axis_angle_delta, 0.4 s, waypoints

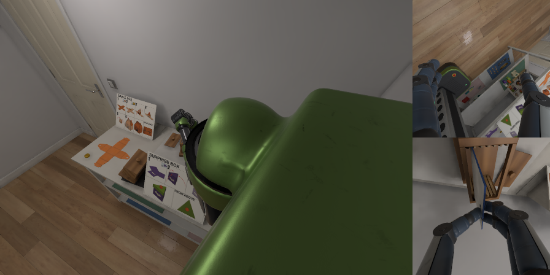R 483 -762 1073, 35 -42 -84, 89 42 16, 0, tips 0 -6 144, 12 7 146, -12 7 146. L 370 591 1026, 38 -33 -86, 70 -51 50, 126, tips 0 75 145, 12 -74 147, -12 -74 147. Base. Head -67 46. Camera 65 -74 1816, 28 -64 -72, -92 -40 0

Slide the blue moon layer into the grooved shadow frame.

right position: 0.0 0.0 -2.5; rotation: -0.48 -0.88 0.01 0.3; thumb: 0.0 2.8 -1.9; index: 0.0 -2.5 -1.4; middle: 0.0 -2.5 -1.4
left position: 0.0 0.0 0.1; rotation: 0.45 -0.06 -0.89 0.4; thumb: 0.0 0.0 0.0
base: 0.0 0.0 0.0
